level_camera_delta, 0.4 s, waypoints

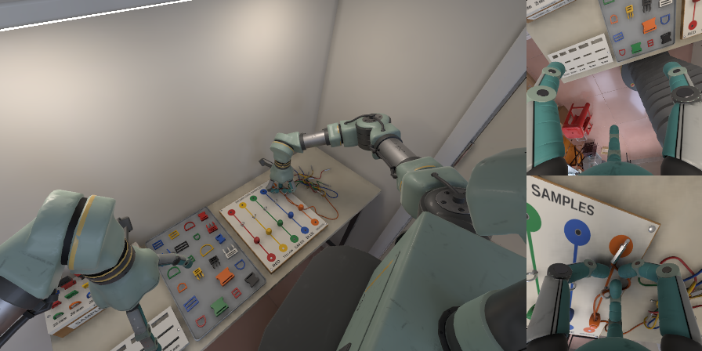R 67 760 632, 0 100 0, 89 0 46, 15, tips 0 -16 133, 13 7 133, -12 10 132. L -206 467 136, 0 100 0, 62 0 78, 142, tips 0 82 147, 71 -41 147, -71 -41 147. Base. Camera 1537, 0 73 69, 100 1 0

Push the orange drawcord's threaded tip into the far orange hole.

R501485501500495500503t500500500i500500500m493498502 L500500500500500500500 B500500500
